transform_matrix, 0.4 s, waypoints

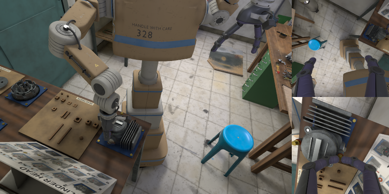R 438 -216 100, -3 0 -100, 98 -17 -3, 4, tips 0 -11 131, 0 10 131. L 345 221 485, 0 0 -100, 0 -100 0, 126, tips 0 75 146, 0 -74 147. Base. Camera 841 -165 790, -66 14 -74, 9 99 10
right matrix: 0.169 0.985 -0.034 0.438 0.986 -0.169 -0.004 -0.216 -0.009 -0.033 -0.999 0.100; gripper: 0.004; thumb: 0.000 -0.011 0.131; index: 0.000 0.010 0.131
left matrix: 1.000 -0.001 -0.003 0.345 -0.001 -1.000 0.000 0.221 -0.003 0.000 -1.000 0.485; gripper: 0.126; thumb: 0.000 0.075 0.146; index: 0.000 -0.074 0.147
base: 0.000 0.000 0.000

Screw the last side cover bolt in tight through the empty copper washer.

right matrix: 0.356 0.934 -0.035 0.438 0.935 -0.356 0.003 -0.216 -0.010 -0.034 -0.999 0.100; gripper: 0.000; thumb: 0.000 -0.005 0.127; index: 0.000 0.000 0.126
left matrix: 1.000 -0.001 -0.004 0.345 -0.001 -1.000 0.002 0.221 -0.004 -0.002 -1.000 0.485
